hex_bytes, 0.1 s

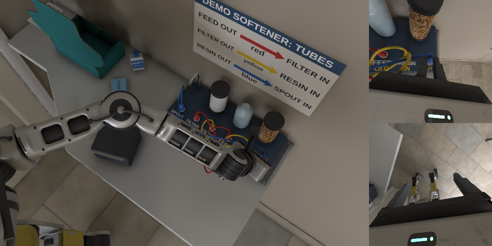R -42 736 -92, 0 100 0, 16 0 -99, 110. L 220 910 333, 53 76 37, 69 -14 -71, 15. Base. Camera 1005, 0 90 44, 100 0 0

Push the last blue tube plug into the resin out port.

8008008008008008000007FD80684482B84F886FFF800800800
